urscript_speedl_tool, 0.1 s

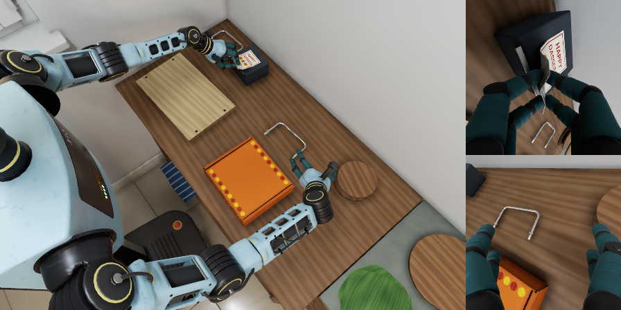R 218 932 376, 14 65 75, 84 32 -44, 112, tips 19 -66 131, 19 66 131, -19 66 131, -19 -66 131. L -29 946 833, 69 71 14, 69 -71 15, 0, tips 19 6 129, 19 -8 130, -19 -4 128, -19 7 130. Base. Camera 1854, -4 91 41, 100 4 0

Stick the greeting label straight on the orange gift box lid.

speedl(in_tool([0.001, 0.001, 0.004, 0.00, 0.00, 0.00]), a=5) # right
rq_move(0) # right
set_thumb([0.000, 0.000, 0.000]) # right
set_index([0.000, 0.000, 0.000]) # right
set_middle([0.000, 0.000, 0.000]) # right
set_ring([0.000, 0.000, 0.000]) # right
speedl(in_tool([0.022, 0.137, -0.065, 0.00, 0.00, 0.00]), a=5) # left
rq_move(255) # left
set_thumb([0.000, 0.000, 0.000]) # left
set_index([0.000, 0.000, 0.000]) # left
set_middle([0.000, 0.000, 0.000]) # left
set_ring([0.000, 0.000, 0.000]) # left
set_base([0.000, 0.000, 0.00])
